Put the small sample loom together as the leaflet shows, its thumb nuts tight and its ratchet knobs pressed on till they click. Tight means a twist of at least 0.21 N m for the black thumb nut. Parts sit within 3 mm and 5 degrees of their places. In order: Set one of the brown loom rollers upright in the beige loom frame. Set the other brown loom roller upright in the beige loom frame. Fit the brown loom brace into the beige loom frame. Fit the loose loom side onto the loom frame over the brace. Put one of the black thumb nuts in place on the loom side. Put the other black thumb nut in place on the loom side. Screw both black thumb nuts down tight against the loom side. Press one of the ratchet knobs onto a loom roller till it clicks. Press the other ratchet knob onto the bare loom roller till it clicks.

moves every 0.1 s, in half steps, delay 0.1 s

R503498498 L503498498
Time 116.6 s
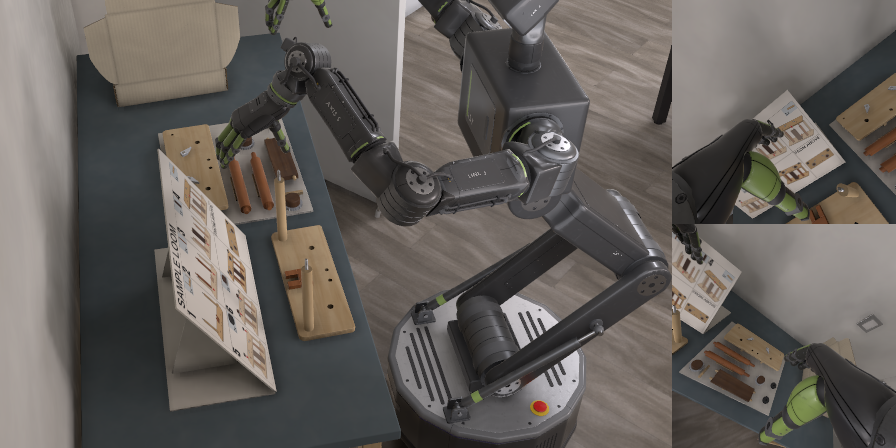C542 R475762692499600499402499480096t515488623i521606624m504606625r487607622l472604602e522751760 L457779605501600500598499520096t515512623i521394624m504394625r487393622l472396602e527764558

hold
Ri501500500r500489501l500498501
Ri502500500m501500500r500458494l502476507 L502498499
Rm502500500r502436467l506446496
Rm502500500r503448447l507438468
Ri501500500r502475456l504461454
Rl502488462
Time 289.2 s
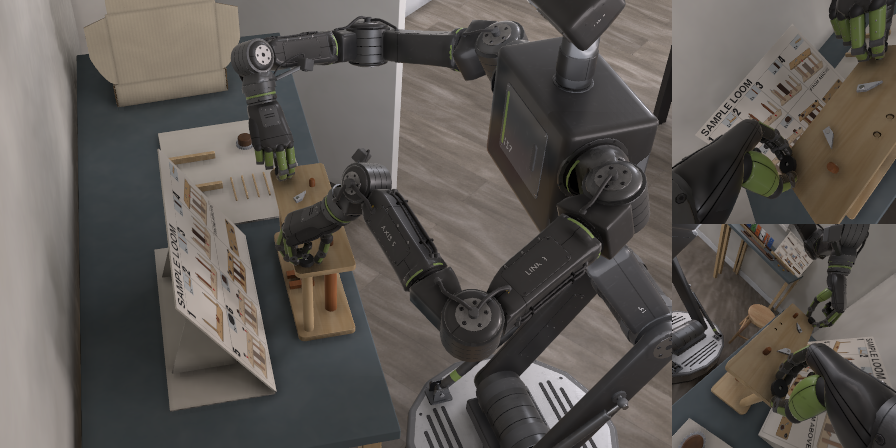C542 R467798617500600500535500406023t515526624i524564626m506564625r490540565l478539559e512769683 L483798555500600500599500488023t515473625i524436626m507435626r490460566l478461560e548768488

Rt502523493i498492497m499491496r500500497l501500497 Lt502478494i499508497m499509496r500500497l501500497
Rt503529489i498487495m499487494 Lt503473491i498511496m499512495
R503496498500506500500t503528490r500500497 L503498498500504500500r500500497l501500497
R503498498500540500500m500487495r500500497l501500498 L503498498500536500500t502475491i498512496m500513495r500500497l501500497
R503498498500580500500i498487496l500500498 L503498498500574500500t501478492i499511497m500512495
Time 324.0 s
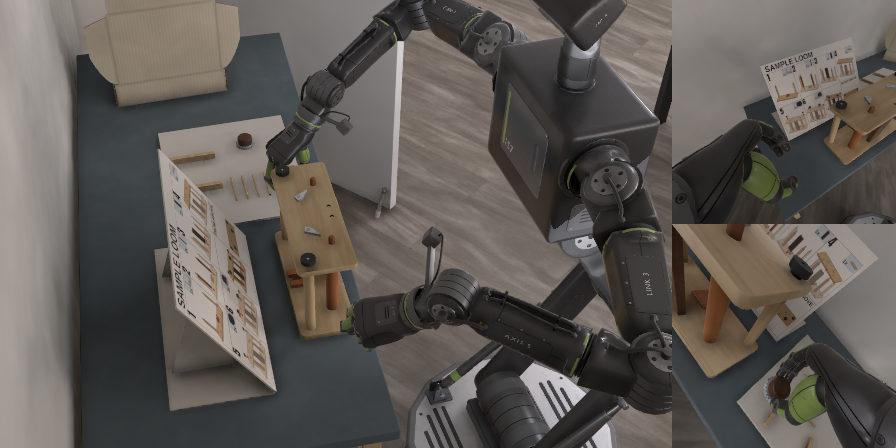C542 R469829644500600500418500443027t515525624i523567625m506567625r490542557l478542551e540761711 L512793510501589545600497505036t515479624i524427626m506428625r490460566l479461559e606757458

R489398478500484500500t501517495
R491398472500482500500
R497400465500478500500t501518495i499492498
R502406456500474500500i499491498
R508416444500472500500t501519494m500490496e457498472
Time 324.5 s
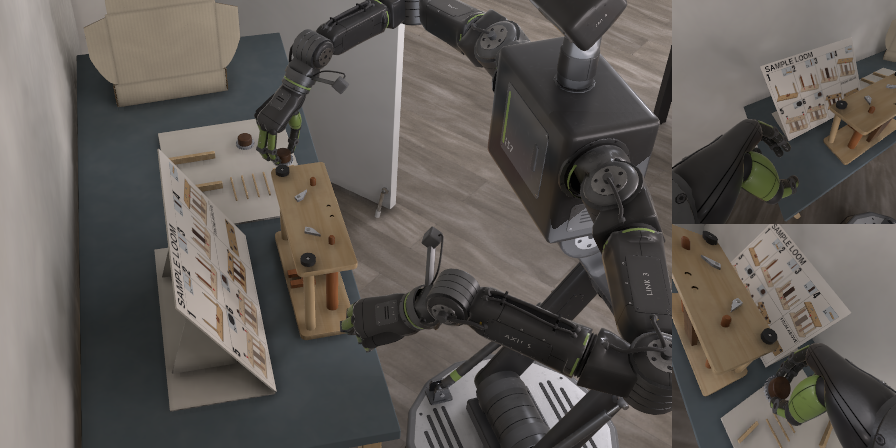C542 R466802637500600500429500429026t515525624i523567625m506567625r490543556l478542551e536758709 L512793509501589545600497505036t515479624i524427625m506428625r490460566l479461559e606757458

R517428432500470500500
R526442424499470498500
R534462415499470498500
R539476409500470500500
R541490405500470500500
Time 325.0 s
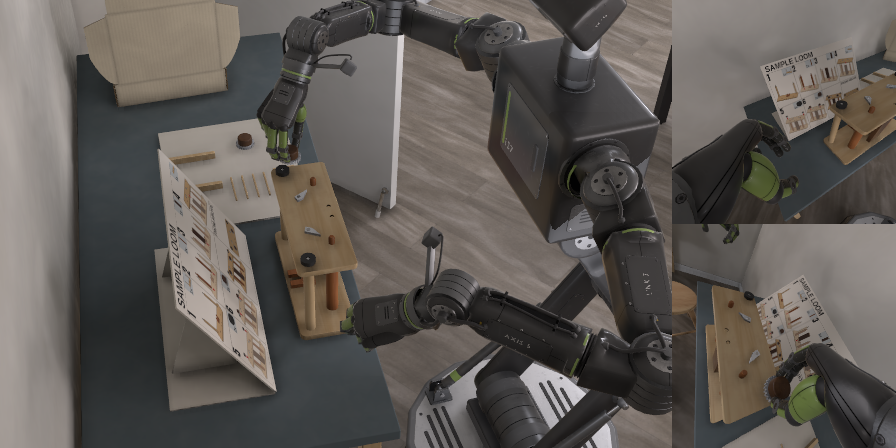C542 R472787616500600500452500412026t515525624i523567625m507567625r490543556l478542551e524759700 L512793509501589545600497505036t515479624i524427626m506428625r490460566l479461559e606757458

R542500406498472501500
R542506406497474500500
R544508405499474498500
R544510405500476500500
R542512406498476501500e462508426
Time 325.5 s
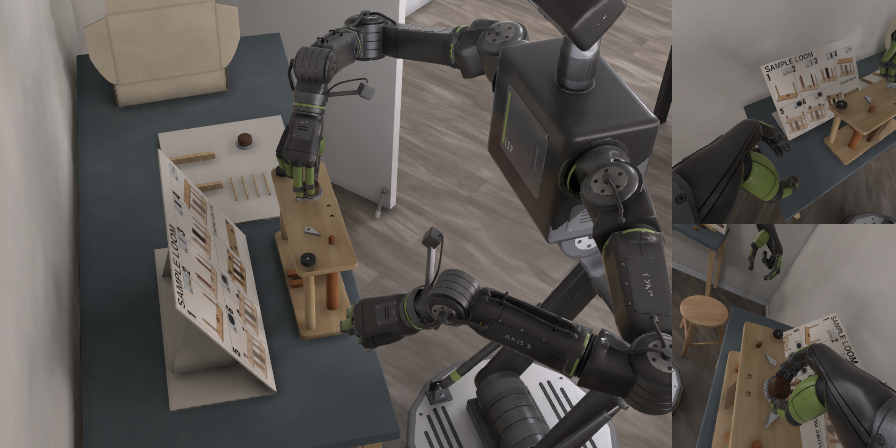C542 R485789587501600500479500402026t515525624i523567625m507567625r490543556l478542551e508766679 L512793509501589545600497505036t515479624i524427626m506428625r490460566l479461559e606757457

R537508413498478501500
R531506425498482501500
R522504446498488501500
R516502468499492498500
R508498487499496498500
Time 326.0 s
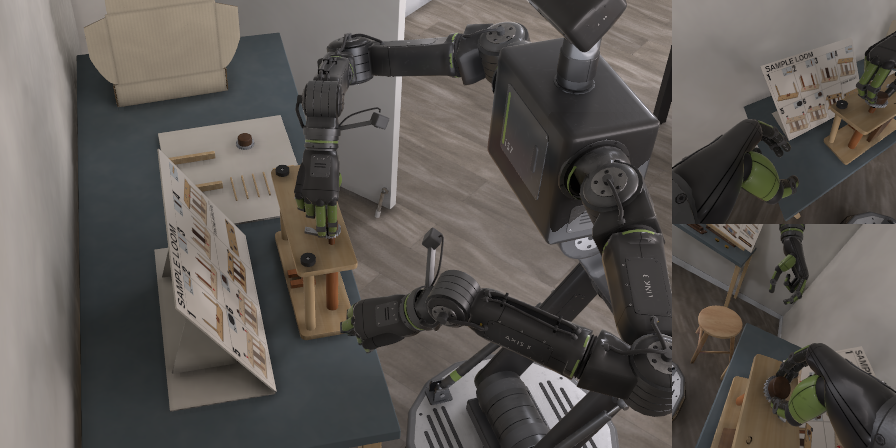C542 R491791569500600500493500400026t515525624i523567625m507567625r490543556l478542551e503767665 L512793509501589546600497505036t515479624i524427626m506428625r490460566l479461559e607757457

hold
R501498504498500501500
hold
hold
hold
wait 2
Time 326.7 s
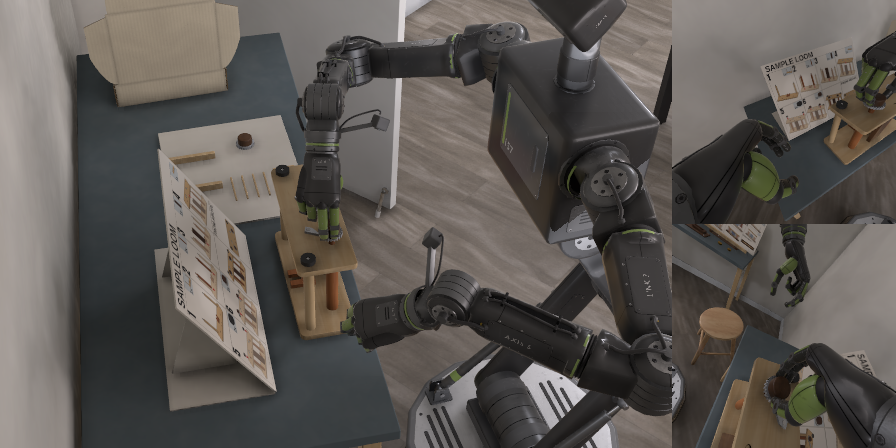C542 R492791568500600499494500400026t515525624i523567625m507567625r490543556l478542551e502767663 L512793509501589546600497505036t515479624i524427626m506428625r490460566l479461559e607757457

Rt502519495i499491497
R501498504
hold
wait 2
R501502504
R502506506
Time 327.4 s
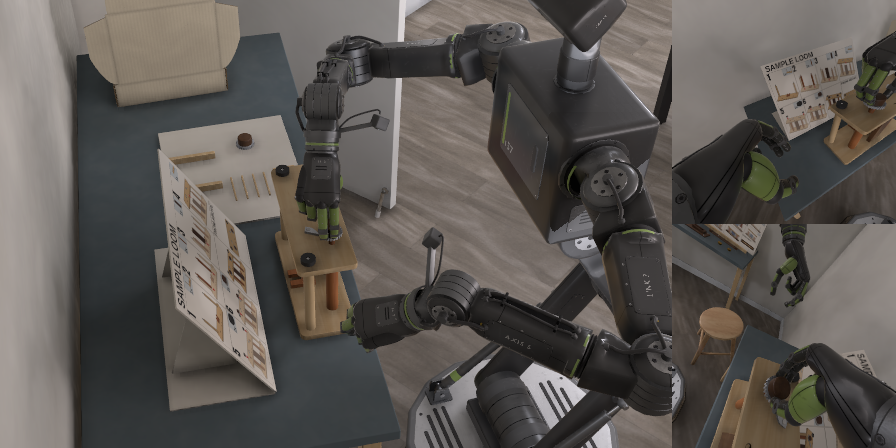C542 R492791568500600499494499400026t515525624i524566625m507566625r490543556l478542551e502767663 L513793509501589546600497505036t515479624i524427626m506428625r490460566l479461559e607757457

R500508507
R499508506
hold
hold
hold
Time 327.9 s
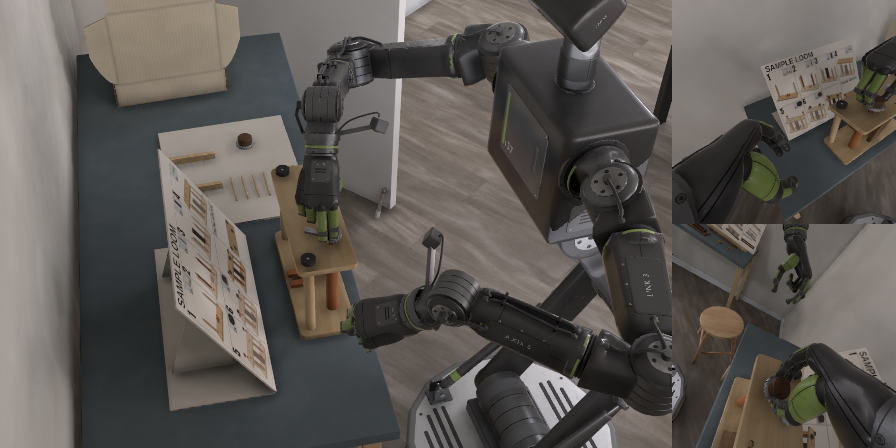C542 R491793569500600500494500400026t515525624i524566625m507566625r490543556l478542551e503768664 L513793509501589546600497505036t515479624i524427626m506428625r490460566l479461559e607757457

hold
R502498503
hold
hold
hold
R503498500
R504498499
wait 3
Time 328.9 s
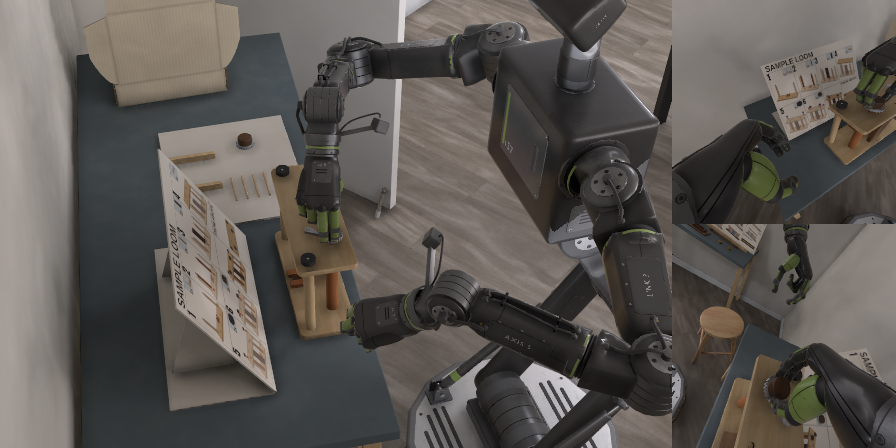C542 R492793568500600500494500400026t515525624i524566625m507566625r490543556l478542551e503768664 L513793509501589546600497505036t515479624i524427626m506428625r490460566l479461559e607757457

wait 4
R501498502
R501500502
R501504502
R501510502
R501510502
R502510503
R502508503
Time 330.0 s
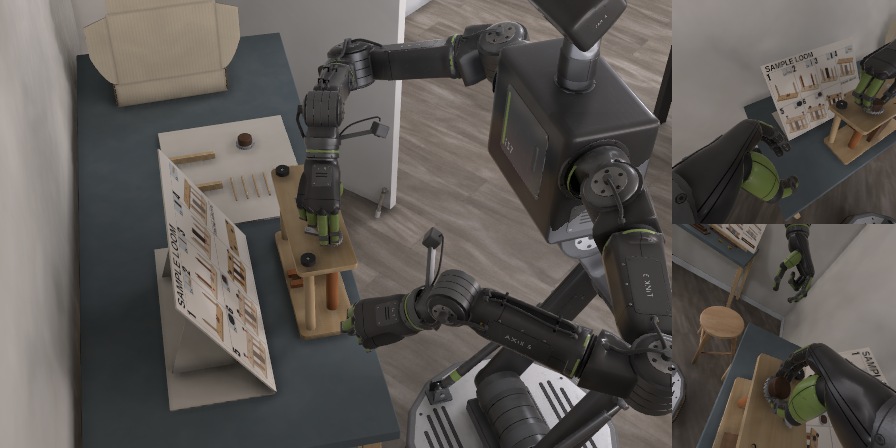C542 R492796568500600499494500400026t515525624i524566625m507566625r490543556l478542551e503770664 L513793509501589546600497505036t515479624i524427626m506428625r490460566l479461559e607757457

R500506503
hold
hold
hold
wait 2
R501502502
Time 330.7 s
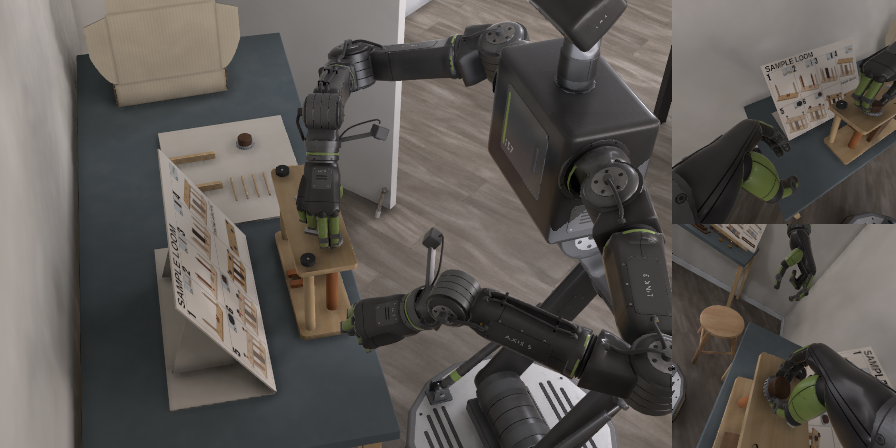C542 R492797568500600500494500400026t516525624i524566625m507566625r490543556l478542551e503770664 L513793509501589546600497505036t515479624i524427626m506428625r490460566l479461559e606757457

R501504502
R502508503
R501510504
R501512504
R500516503
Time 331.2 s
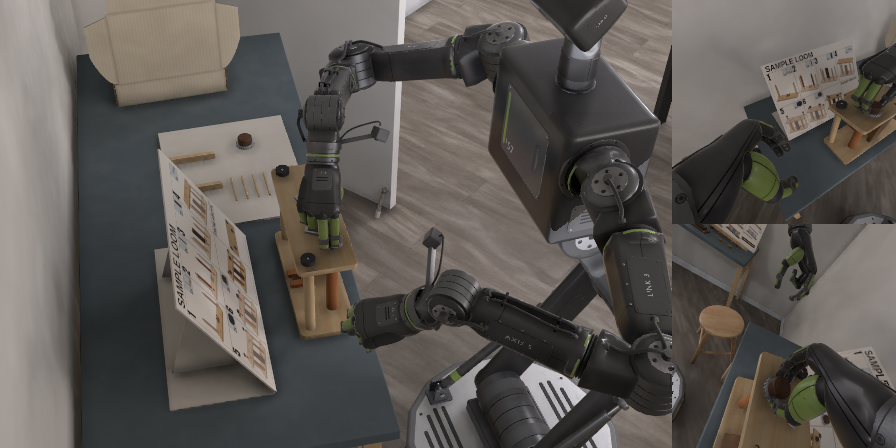C542 R492798568500600499494499400025t516525624i524566625m507565624r490543556l478542551e504771664 L513793509500589546600497505036t515479624i524427626m506428625r490460566l479461559e606757457

R500520503
R501522504t501519495i499493498m499493498
R501524504
R501526504
hold
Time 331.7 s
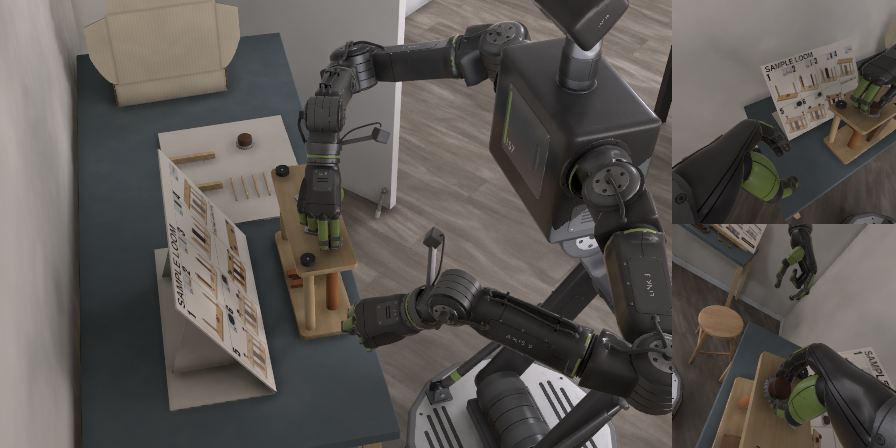C542 R492798568499600498494498400025t515525624i524565624m506565623r490543556l478542551e504771664 L513792509500589546600497505036t515479624i524427626m506428625r490460566l479461559e606757457

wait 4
R501520504
R501514504
R501508504
R501500504
R501496504
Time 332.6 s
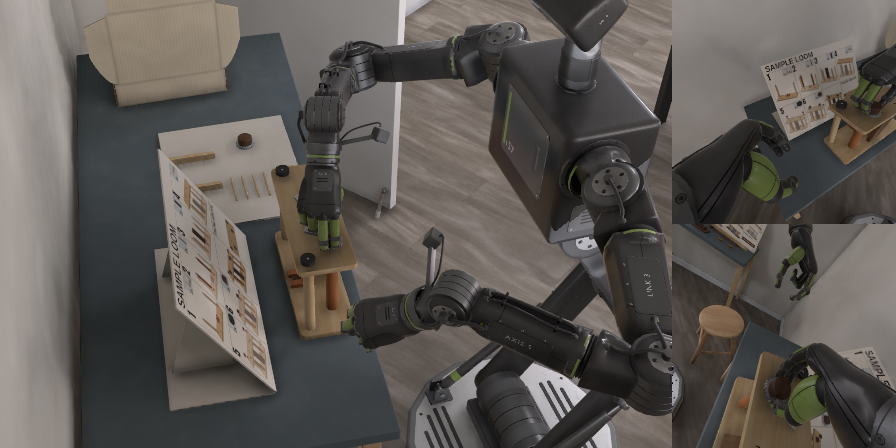C542 R492798568500600499494499400025t515525624i524566624m506565623r490543556l478542551e504771664 L513793509501589546600497505036t515479624i524427626m506428625r490460566l479461559e606757457

R500492503
hold
hold
R502494503
L502498503
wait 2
Rt500510498i499496499m500496499
Rt500499500i500499500m500499500
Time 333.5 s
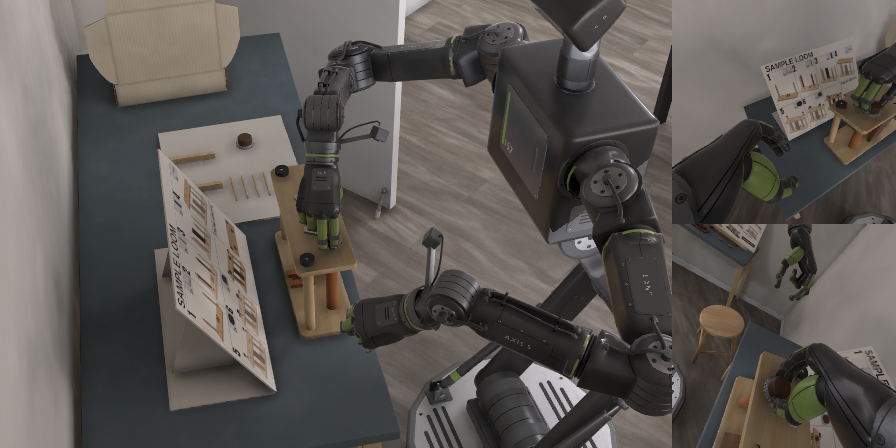C542 R492798568500600499494499400025t516525624i524566625m506566624r490543556l478542551e504771664 L512793509501589546600497505036t515479624i524427626m506428625r490460566l479461559e607757457

Rt500498500i500502500m500502500
Rt500496500i500504500m500504500
Rt500495500i500507500m500507500r500499502l500499501
Rt500495500i500507500m500507501r500497503l500500503
Rt499497500i500504500r500498506l500499504
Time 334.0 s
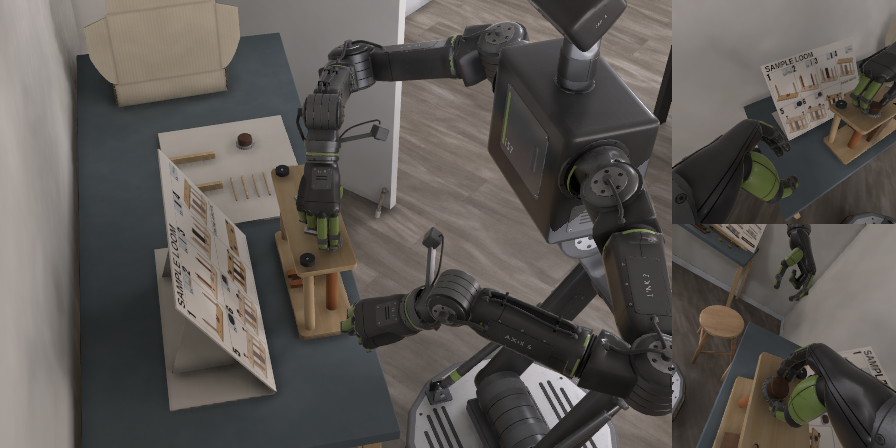C542 R492797568500600499494499400037t516520624i524572625m506571624r490542557l478541552e503770664 L513793509501589546600497505036t515479624i524427626m506428625r490460566l479461559e607757457

Rr500499504
R502492503r500500503l501498505
R501484504t500499500i500501500m500502500r500500502l501498503
R496472511500502500500r500500502l501499503
R487464522500506500500r500500502
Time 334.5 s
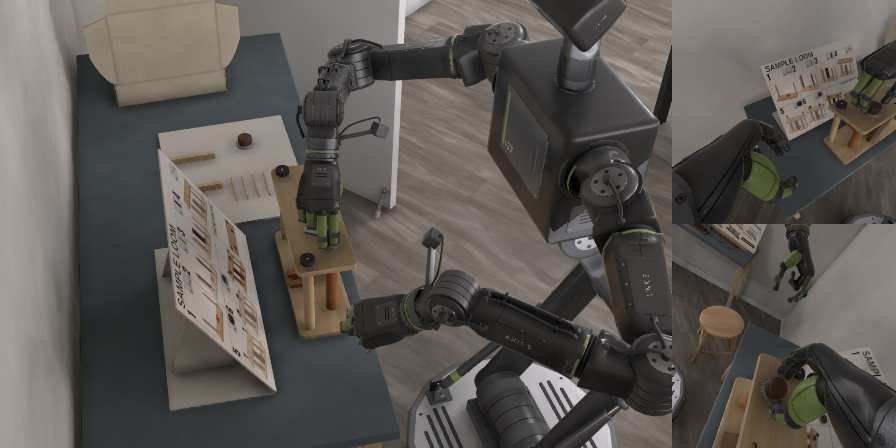C542 R492795569500600500494500400043t515518624i524575625m506575625r490540563l479539558e503770664 L512793509501589546600497505036t515479624i524427626m506428625r490460566l479461559e607757457

R471464541499512498500r500500502l500500502
R458472561500516497500r500500502l500500501
R447480579500520497500
R442488586499524498500r500500501
R442494590498526497500
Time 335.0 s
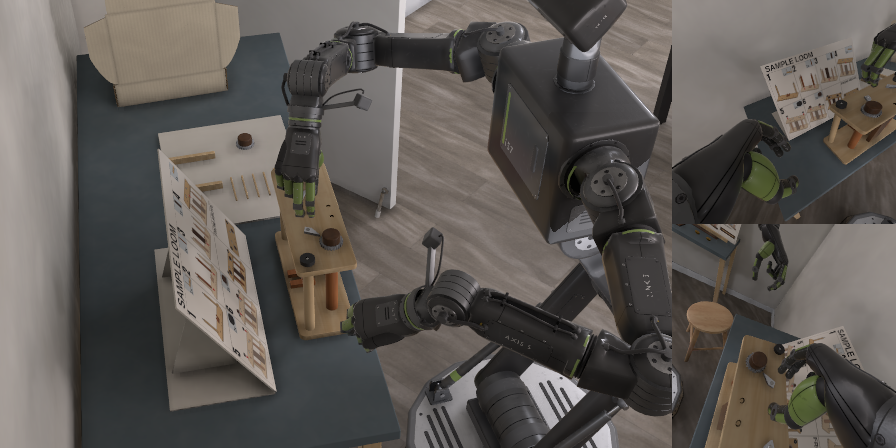C542 R481788584502600499480499402044t515517624i524576625m506576625r490540565l479539560e506765673 L512793509501589546600497505036t515479624i524427626m506428625r490460566l479461559e607757457

R444498592499524496500e530488557
R446504592500524497500e531488552
R449510593500526497500e531488549
R452516593500526497500
R453520595503526498500
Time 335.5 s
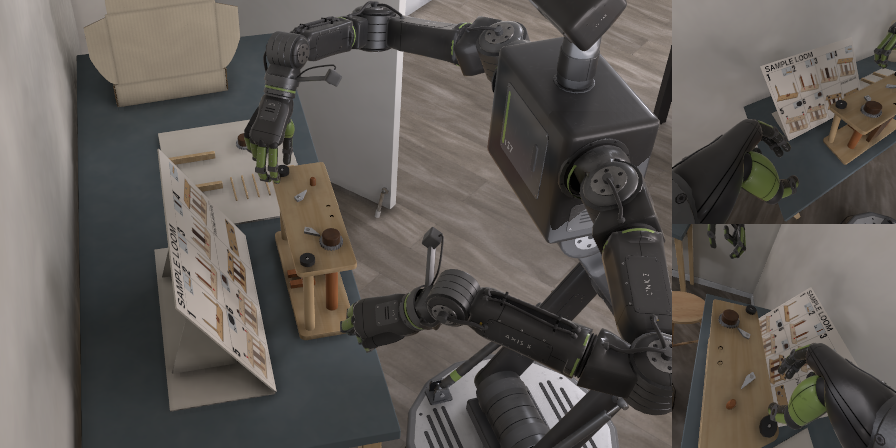C542 R466789608505600497457500410044t515517624i524576625m506576625r490540566l479539560e514763689 L512793509501589546600497505036t515479624i524427626m506428625r490460566l479461559e607757457

R458524594503526498500
R459532593502526499500
R464536592502524499500
R468538591502524499500
R471542591502526499500
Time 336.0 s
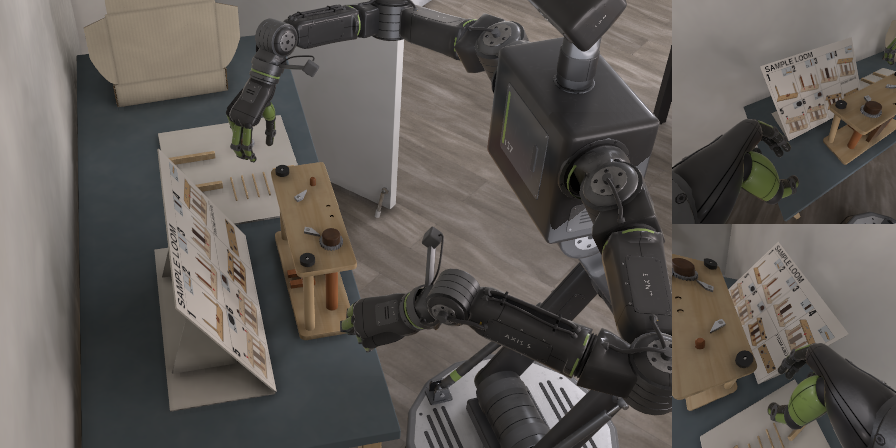C542 R454798634507600497437502423044t515517624i524576625m506576625r490540566l479539560e523762699 L512793510501589546600497505036t515479624i524427626m506428625r490460566l479461559e606757457

R472544590503526500500
R475546591503526500500
R477548589503526500500
R480550590504526502500
R481550589504524502500
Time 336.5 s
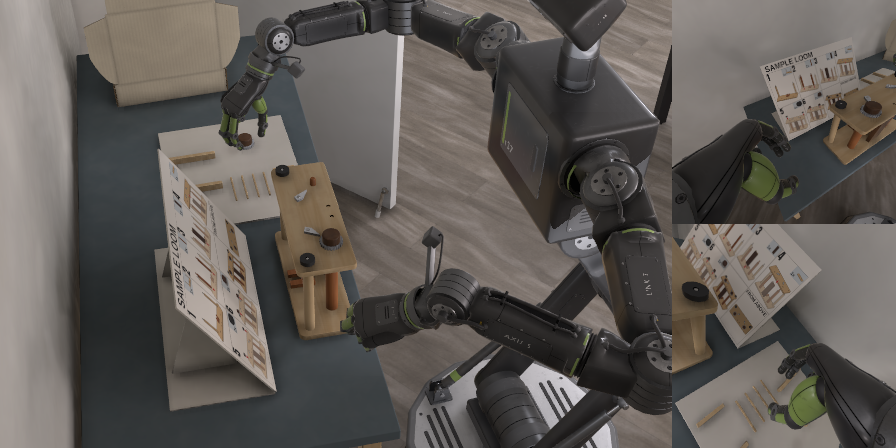C542 R447811659506600497420504441044t515517624i524576625m506576625r490540566l479539560e531762705 L512793510501589545600497505036t515479624i524427626m506428625r490460566l479461559e606757457

R484552589502526503500e516496511
R485552591502526503500
R487550590504526505500
R488550588504528505500
R489544583504526505500
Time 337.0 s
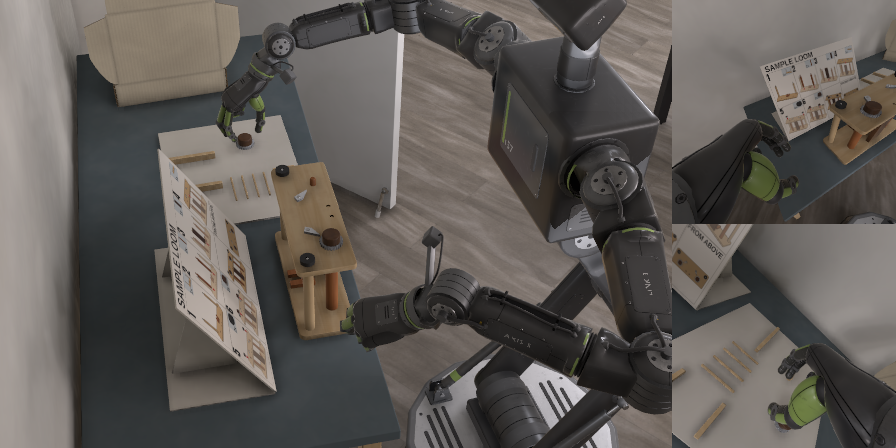C542 R442826684503600499408503462044t515517624i524576625m506576625r490540566l479539560e535762708 L512793510501589545600497505036t515479624i524427625m506428625r490460566l479461559e606757457

R490538574504522505500
R495528554501516504500
R497516532501512504500
R499506516
hold
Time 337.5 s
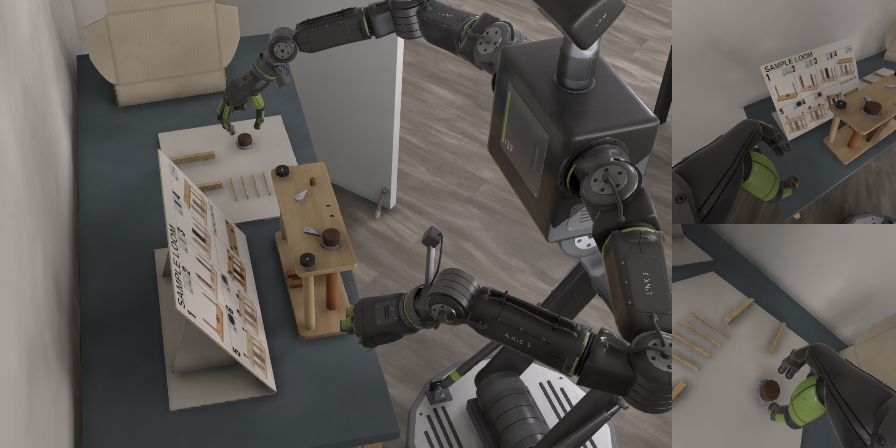C542 R440834700500600499402500478044t515517624i524576625m506576625r490540566l479539560e536765707 L512793510501589545600497505036t515479624i524427626m506428625r490460566l479461559e606757457

hold
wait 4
R502496496
R504496495
hold
hold
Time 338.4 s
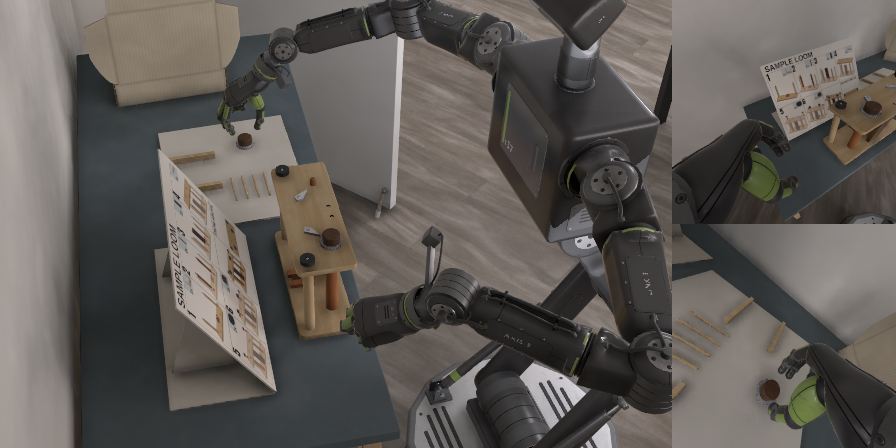C542 R440834699500600500402500478044t515517624i524576625m506576625r490540566l479539560e536765707 L512793510501589545600497505036t515479624i524427626m506428625r490460566l479461559e606757458

hold
R502502496t500503500m500499500
R502506496t500508499i500497500m500497499r500500499l500500499
R502514496t500503500i500499500m500499500r499500500l501500500
R504522495t500498500l501500500
R502524496r500500501l500500501
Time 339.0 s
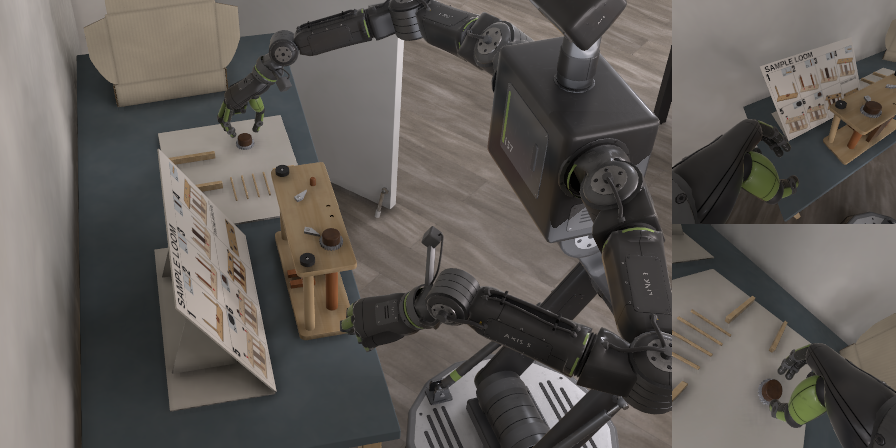C542 R440836699500600500402500478037t515522624i524574625m506574625r490540565l479539559e535766707 L512793510501589545600497505036t515479624i524427625m506428625r490460566l479461559e606757458

R502520499t500497500
R502512499
R503506500
hold
hold
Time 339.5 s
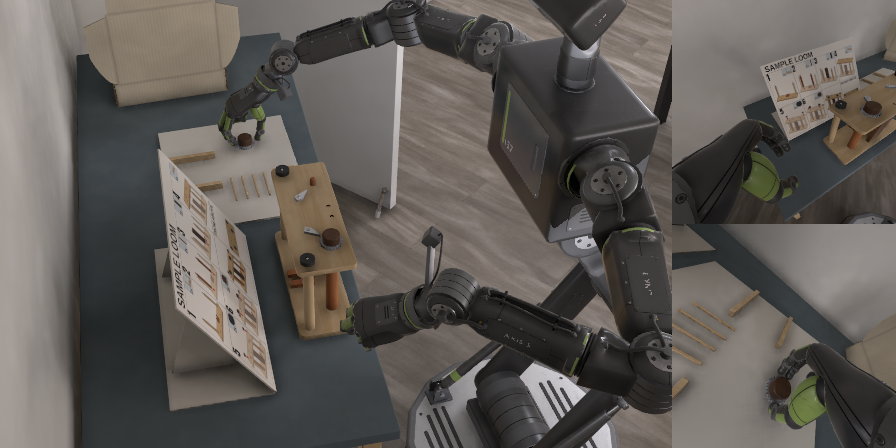C542 R440842698500600500402500478042t515518624i524575625m506575625r490540566l479539560e535769706 L512793510501589545600497505036t515479624i524427626m506428625r490460566l479461559e606757458

Rt500505500i500496500m500496500
hold
Rt500505500i500496500m500496500
Rt500504500i500496500m500496500
Rt500504500i500496500m500496500
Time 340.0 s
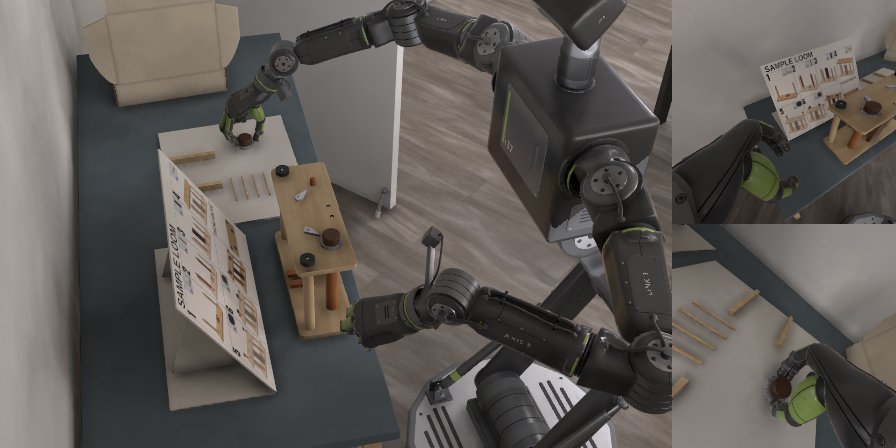C542 R440842698500600500402500478033t515523624i524571625m506571625r490540566l479539560e535769706 L512793510501589545600497505036t515479624i524427626m506428625r490460566l479461559e606757457

Rt500504500i500496500m500496500
Rt500501500i500501500m501500500
Rt501508498i499498499m500497499r500500499l500500499
Rt501515496i499494499m500494498r500500497l501500497
Rt502520494i499491498m499490496
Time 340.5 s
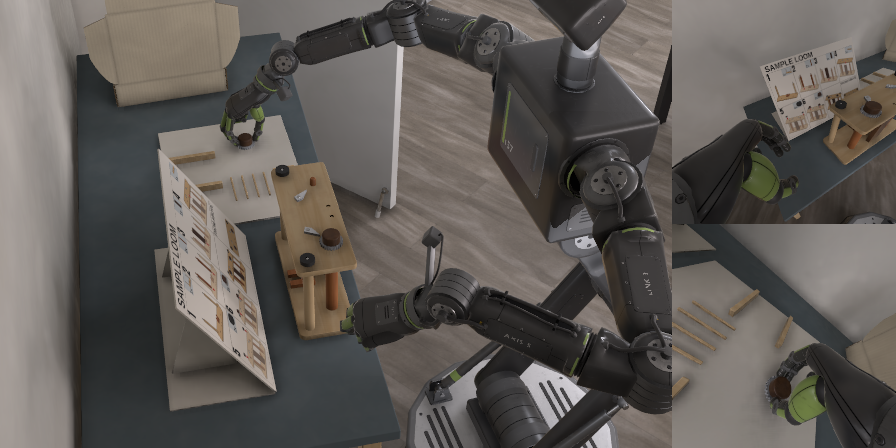C542 R440842698500600500402500478029t515526624i524569625m506569625r490540566l478539560e535769706 L512793510501589545600497505036t515479624i524427626m506428625r490460566l479461559e606757457

Rt501518495i499491498r500500497
Ri499490497m500489496r500500497l501500497
Rm500490497
Rr500500497
Rt502518495r500500497l500500498
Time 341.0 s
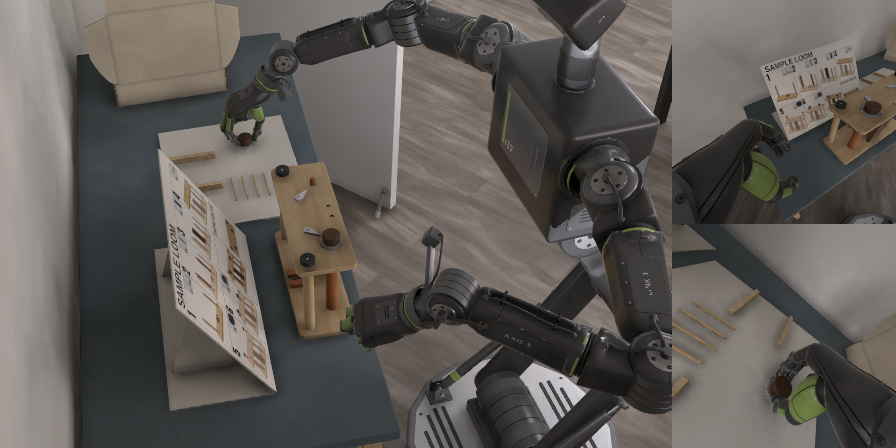C542 R440842698500600500402500478026t515527624i524568625m506568625r490540561l479539555e535769706 L512793510501589545600497505036t515479624i524427626m506428625r490460566l479461559e606757457

R502496499
R502490499r500501498l500500498
R503484498
R505474494502498499500
R508464484500494497500r499501499l500501499
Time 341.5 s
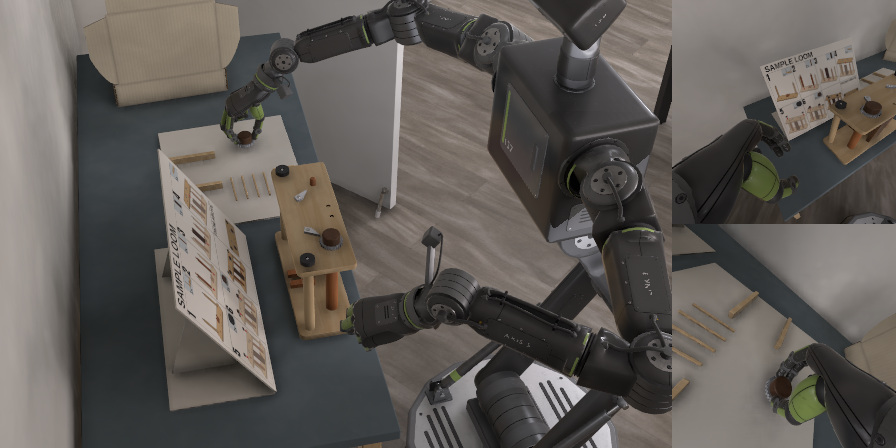C542 R440840698500600500402500478026t515527624i524568625m506568625r491540558l479539553e535768706 L512793510501589545600497505036t515479624i524427626m506428625r490460566l479461559e606757457

R512454466499486498500
R519448448499480498500
R524444432500474497500r500501499l500501499
R530442423500468497500
R532440419498466497500
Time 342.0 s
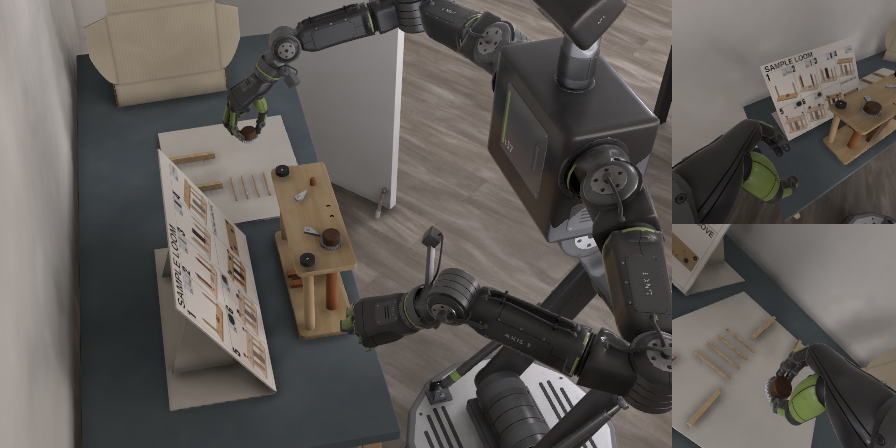C542 R445827685502600501408502461026t515527624i524568625m506568625r490541557l478541552e537763709 L512793510501589545600497505036t515479624i524427626m506428625r490460566l479461559e606757457

R532440422498466497500r500501499l500501499
R533440421496466498500
R534438422497466500500e496482501
R538438424497466500500e494486499
R538436424497468500500
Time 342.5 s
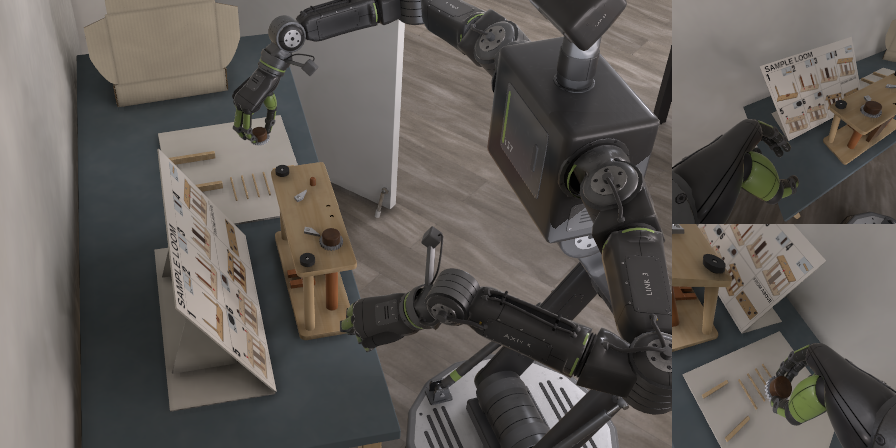C542 R453811664503600500425502434026t515527624i524568625m506568625r490542556l478542551e538758710 L512793510501589545600497505036t515479624i524427626m506428625r490460566l479461559e606757457

R540440423497468500500
R540442423496466501500
R543448423497464502500
R546452421498464501500
R548456420498466501500
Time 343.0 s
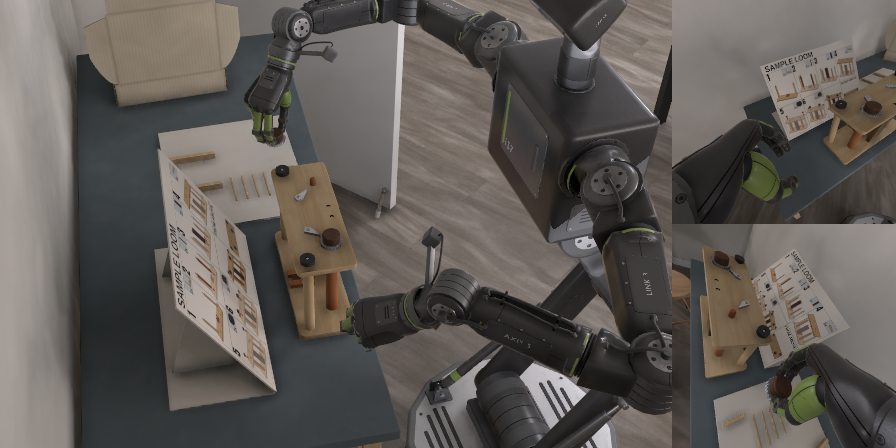C542 R464796643502600499450500413026t515527624i524568625m506568625r490542556l478542551e534758708 L512793510501589545600497505036t515479624i524427626m506428625r490460566l479461559e606757457

R549466419498466501500
R552476416500464503500
R551484417500466503500e465512469
R548494424500468500500e463508467
R543500433500472500500e467516465
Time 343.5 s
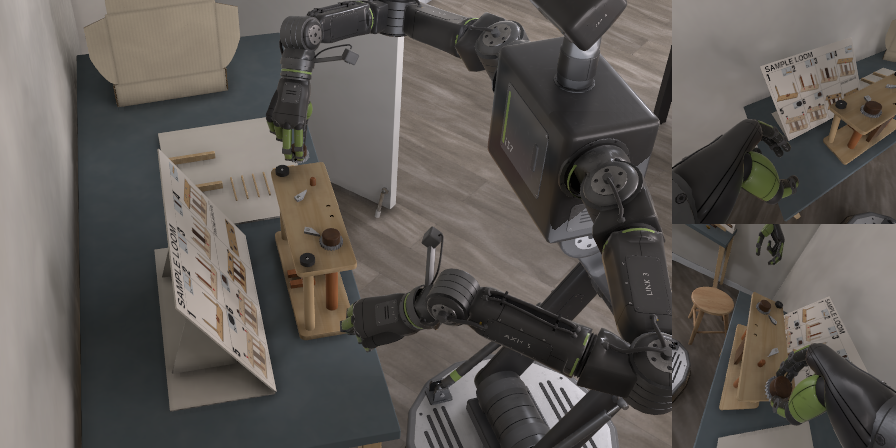C542 R477790620500600499481499402026t515527624i524568625m506568625r490542556l478542551e526761701 L512793509501589545600497505036t515479624i524427626m506428625r490460566l479461559e606757458

R532502449500480500500e474516472
R520502470500488500500
R510502487
hold
R503498500
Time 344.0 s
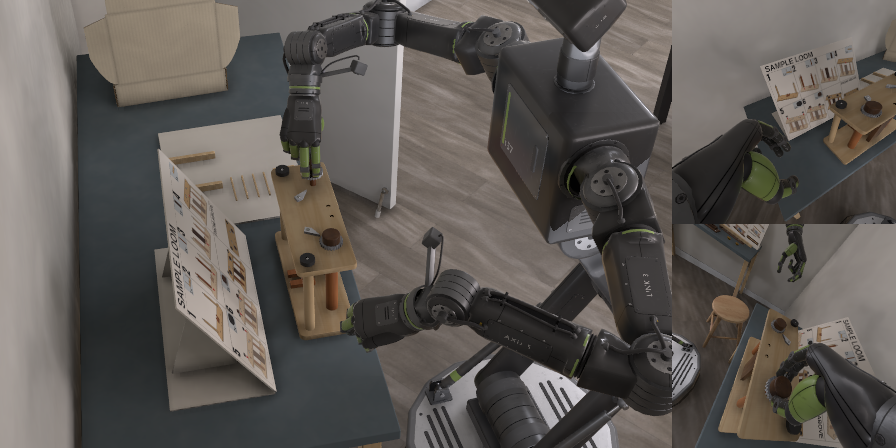C542 R483791610500600500494500400026t515527624i524568625m506568625r490542556l478542551e520764695 L513793509501589545600497505036t515479624i524427626m506428625r490460566l479461559e606757457

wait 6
R502500503
hold
hold
R501498502
hold
hold
R501502502
